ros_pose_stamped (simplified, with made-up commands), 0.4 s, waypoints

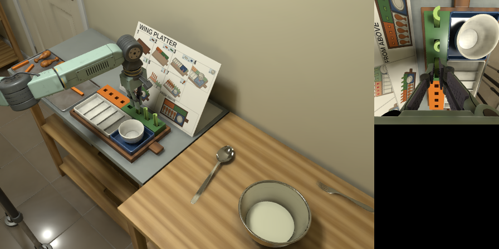R 635 -459 103, 0 0 -100, -100 0 0, 9. Base. Camera 28 -1244 1035, 51 45 -74, 66 -75 0
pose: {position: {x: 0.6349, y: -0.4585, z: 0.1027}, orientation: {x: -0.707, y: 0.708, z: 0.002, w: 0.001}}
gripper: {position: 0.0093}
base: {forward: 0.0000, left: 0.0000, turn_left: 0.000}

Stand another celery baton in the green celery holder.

pose: {position: {x: 0.6349, y: -0.4585, z: 0.0977}, orientation: {x: -0.706, y: 0.708, z: 0.001, w: 0.001}}
gripper: {position: 0.0068}
base: {forward: 0.0000, left: -0.0001, turn_left: 0.000}
